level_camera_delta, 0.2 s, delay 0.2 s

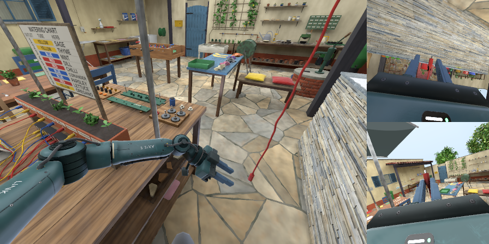R 240 -283 291, -11 -31 94, 99 0 11, 13. L 161 446 299, 83 50 -23, 27 0 96, 40. Base. Head 0 35. Camera 579, 0 58 82, 100 0 0

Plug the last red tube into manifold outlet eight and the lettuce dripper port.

R500500500500500500487 L526497504498500501500 B500500500
